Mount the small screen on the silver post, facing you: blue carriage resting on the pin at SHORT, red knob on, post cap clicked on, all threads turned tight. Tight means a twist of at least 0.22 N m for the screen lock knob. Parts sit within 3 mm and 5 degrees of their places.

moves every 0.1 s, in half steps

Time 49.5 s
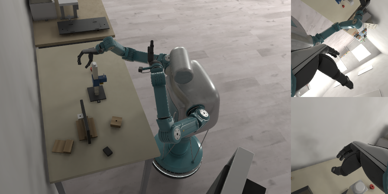C550 R424813569466580450412491546035t515521624i521572625m504572626e496830620 L523731529485437576492424436096t515512623i521394624m504394625e553791431

L409434447588518397500e476544503
L382454431588516393500e476546505
L356484419589516389500e478546505
L343518411589514387500
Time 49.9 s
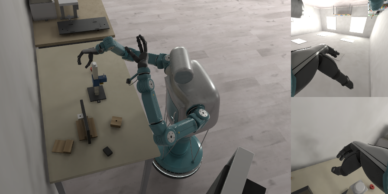C550 R424813569466580450412491546035t515521624i521572625m504572626e496830620 L497721514435432535450504414096t515512623i521394624m504394625e548800432

L337550406589512385500
L342574401595512387500
L354590393601512390500
L370606392602510396500e490538507
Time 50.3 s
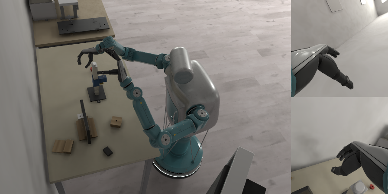C550 R424813569466580450412491546035t515521624i521572625m504572626e496830620 L461738491402491515485587453096t515512623i521394624m504394625e544809433

L391622403600506402500e492532508
L414634421598502408500e489530509
L433640440591500413500e489530509
L454636457583498421500e491526510
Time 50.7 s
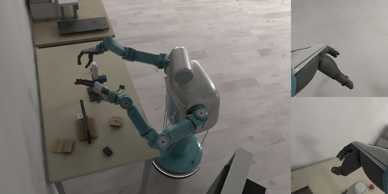C550 R424813569466580450412491546035t515521624i521572625m504572626e496830620 L442768475416543532550584521096t515512623i521394624m504394625e542816435

L474628472572498428500e494524508
L489614483562496436500e494520508
L496602492553496443500e494520508
L502582498543496450500e496514508
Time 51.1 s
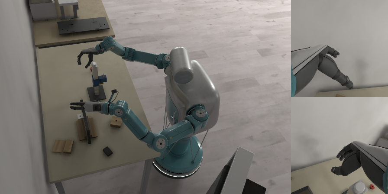C550 R424813569466580450412491546035t515521624i521572625m504572626e496830620 L440794472440557556580532552096t515512623i521394624m504394625e541821437

L508566502534498460500e498510504
L508546502524498471500
L506530500515498481500
L502514500507498490500
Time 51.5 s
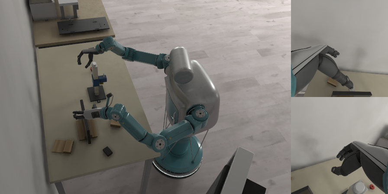C550 R424813569466580450412491546035t515521624i521572625m504572626e496830620 L441805473453557567583502556096t515512623i521394624m504394625e540823437

hold
L500500500
hold
hold
R499508488502494498500 L500518498500504500500t500495501i500505501m500505500
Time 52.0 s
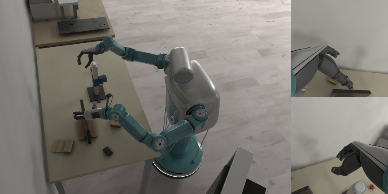C550 R424813569466580450412491546035t515521624i521572625m504572626e496830620 L442806473453557567582500557096t515512623i521394624m504394625e540823438

R500518472504486498500 L500540498500510500500t500490501i500510501m500511500
R499530456506476496500 L500562494500514500500t500489501i500512501m500512500
R497538448508470496500 L500576492500516500500t500487500i500512500m500512500
R498540440508468496500 L500588492500518500500t500488500i500511500m500512500
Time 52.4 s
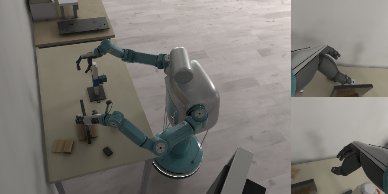C550 R424819560476583449405491530035t515521624i521572625m504572626e496832617 L442818472460558571587500549077t515499624i521408626m504407625e542831436

R498542436508466494500 L498596492500520500500t500488500i500511500m500512500
R496544434508466494500 L498598492500520500500t500487500i500511500m500512500
R496544434508466496500 L500594494500518500500t500488500i500511500m500512500
R498542434508466496500 L500584500500516500500t500499500i500503500m500503500
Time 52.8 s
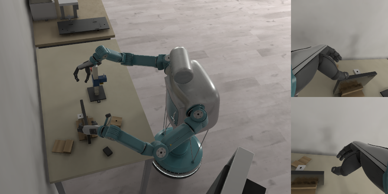C550 R424828546492586450400494505035t515521624i521572625m504572626e494834609 L442838471471558576593500536047t515484624i521422626m504422625e545842436

R498542434508466494500 L498572506500512500500t500493499i500505499m500503499
R498542436508466494500 L495554510t500501500i500503500m500502500
R498542438508468496500 L495534510500502500500t500497500i500504500m500505500
R499544448506474498500 L498516508t500495500i500503500m500501500
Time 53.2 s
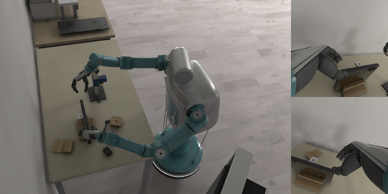C550 R424838532507590456402498479035t515521624i521572625m504572626e492833599 L442850472475557578595500530041t515482624i521427625m504426625e546847438

R500546458506480498500 Lt501482497i500511498m500505499
R502542472504488498500 Lt500499500i500501500m500501500
R501534484 Li500498500
R500520494 Lt499508501
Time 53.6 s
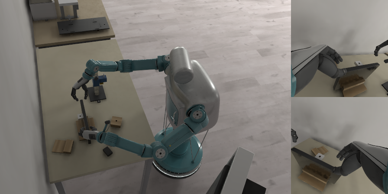C550 R424847525513591460405500469035t515521624i521572625m504572626e492835594 L442851473475557578595500530031t515476624i521430625m504428625e546847438

hold
Lt500501500
hold
hold
R502522494 L498518508e502502500
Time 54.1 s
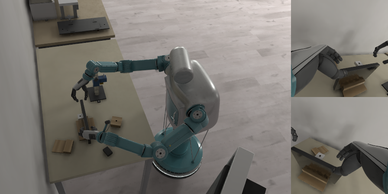C550 R424847525513591460405500470035t515521624i521572625m504572626e493835594 L442851473475558578595500530036t515479624i521428625m504428625e546847438

R507544488 L493536518
R507562484 L490552525
R505568482t500503500i500497500m500497500 L490556529t500497500i500501500m500502500
R505560484t500506500i500495500m500494500 L493548524t500495500i500504500m500505500
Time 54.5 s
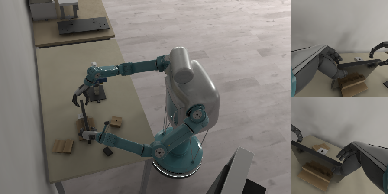C550 R426859522513591460405500470035t515522624i521571625m504572626e494842593 L440861478475557578595500530035t515478624i521428625m504428625e546851442

R505542490i500495500 L495534516500498500500
R502520496500498500500t500505500i500495500m500494500 L497516510t500496500i500503500m500505500
Rt500504500i500495500m500494500 Lt500497500i500503500m500505500
R500500500498500498500t500504500i500495500m500494500 Lt500497500i500503500m500505500
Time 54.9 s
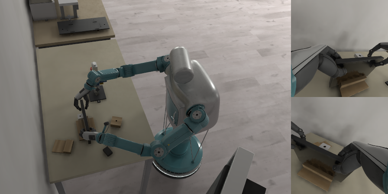C550 R426865521513591460405500469021t516528624i521565626m504564626e495845593 L439865480475557578595500531024t515473624i521433625m504435625e546853443

Rt500504500i500495500m500494500 L500500500498500500500t500496500i500503500m500505500
R500500500500500500500t500504500i500494500m500499500 Lt500496500i500503500m500505500
Rt499500500i500494500m500500499 L500500500500500500500t500496500i500503500m500505500
Rt500506499i500496499m500496499 Lt500501500i500504500m499500500
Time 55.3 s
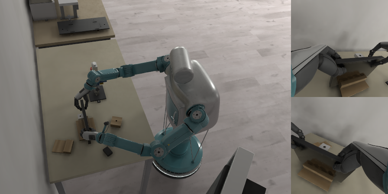C550 R426865521513590459405500469015t516530625i521560626m504561626e495845593 L439865480475558577595500531017t515470624i521436625m504440626e546853443

Rt501517494i500490496m500492497 L500500500m500499500
Rt503527490i499485493m500490496 Li500504501
R500498500t503529488i499483492m500490495 L500496500i500504501
R500484502t503529488i499482492m500489495 L500482500t500499500i500501500m500501500
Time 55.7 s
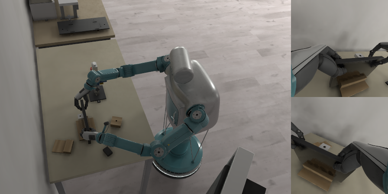C550 R426865521513590460405500469012t515532624i521559625m504559625e495845593 L439865480475558578595500531017t515471624i521440626m504439626e546853443

R500464502e492478504 L500466500t501489497i500506497m500504498
R502442502 L504446500t502478493i499512494m500508496
R506428502500498500500 L512434503500498500500t503471489i499517492m500510495
R516424507500492500500 L529428510500492500500t503473490
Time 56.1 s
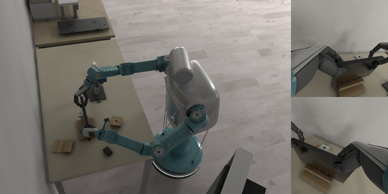C550 R427855521514591460405500468012t515532624i521559625m504559625e494839593 L440855480474558577595500531012t515468624i521441625m504441625e545849441

R527426512500486500500 L549430517500486500500
R535428516500484500500 L563430524502484500500
R537428516498482500500 L567432526502482500500
R535436514498482500500 L561438524500484500500
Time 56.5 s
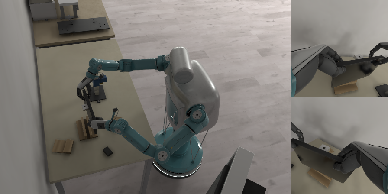C550 R434840524518591462409500458012t515532624i521559625m503559625e492834596 L452840485465558574590500543012t515468624i521441625m503441625e550850435

R529446512500486500500 L551446521500488500500e505486484
R519460509500490500500 L537460514500490500500
R514470505500494498500 L525474510
R508484504500496498500 L512486505500498498500
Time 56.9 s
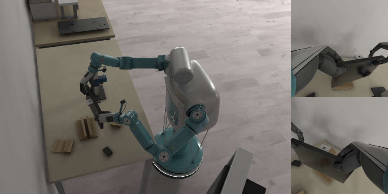C550 R439831525521591464413500451012t515532624i521559625m503559625e492830597 L460832488459558571587501550012t515468624i521441625m503441625e550848433

hold
hold
hold
hold
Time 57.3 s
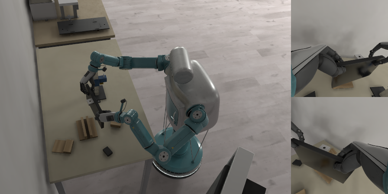C550 R439830526522591464414500450012t515532624i521559625m503559625e492830597 L460831488460558571587500550012t515468624i521441625m503441625e550847433

R500498500496500498500t503531487i499481492m501488495 L502494500498500500500t504471488i499518493m501510496
R498498502494500498500t504533485i499480491 L502488500494500498500t504470487i499519492
R500498502492500498500i498479491 L500486500492500498500t504469486m501511495
R500496502492500496500 L500488500494500496500i499520491
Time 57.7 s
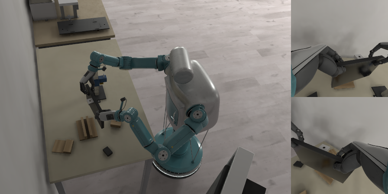C550 R439831526523589460413500450012t516532624i524558625m504559625e492831597 L460829488460561568587501550012t515468624i521441625m504440625e549845433

R500496502492500496500 L500488502494500496500
R500498502494500498500 L500488502494500498500
R500500502496500498500
L502496500
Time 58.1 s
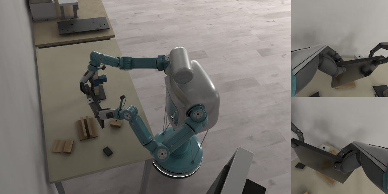C550 R439831526525587457413500450012t516532624i523558625m504559625e492832598 L460828488461564566587500550012t515468624i522441625m504440625e547842434

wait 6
L502498498
hold
hold
Ri496478490m501487494
R500496500 L502498500
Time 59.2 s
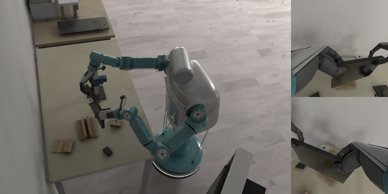C550 R439831526525587457413500450011t516532624i524558625m504559625e492832598 L460827488461564566587501550012t515468624i522441625m504440625e547842433

R502488500e502490502 L502490500e500494504
R504476500e506480498 L504478500e501488514
R504464502i493478489m500489495e510468493 L504466502e503480520
R504454502e513458489 L504456502e505470522
